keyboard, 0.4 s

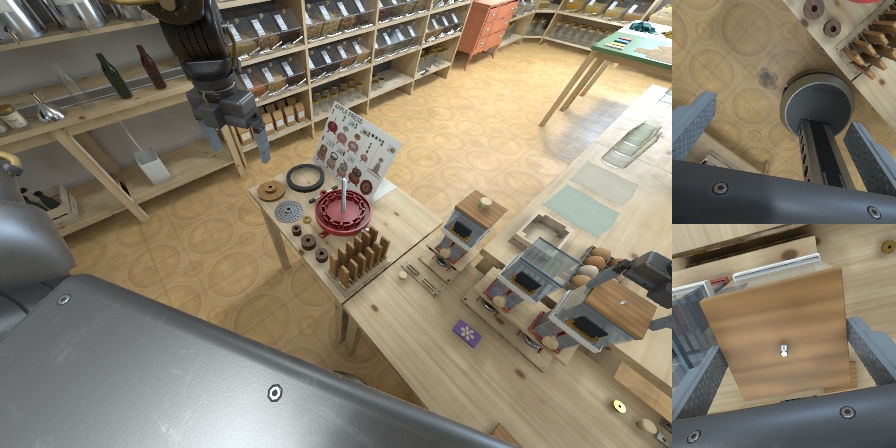R 603 512 181, 0 100 0, 63 0 -78, 102. L -204 323 442, 0 100 0, 95 0 -33, 110. Base. Camera 831, 0 80 60, 100 0 0

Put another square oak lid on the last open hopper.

R> r8 s1 z8
